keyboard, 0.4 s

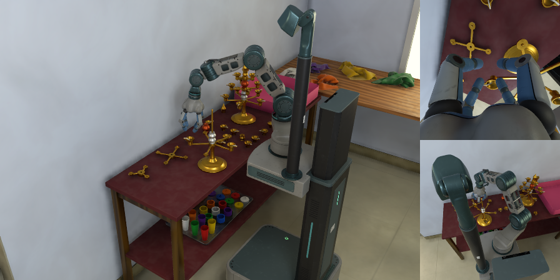R -100 1081 1956, -13 99 -5, 64 5 -76, 46, tips 0 -33 157, 33 0 157, 0 32 157, -32 0 157. Base. Camera 1273, 0 51 86, 100 0 0

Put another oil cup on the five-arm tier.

> a13 f47 w79 k2 e33 l5 x1
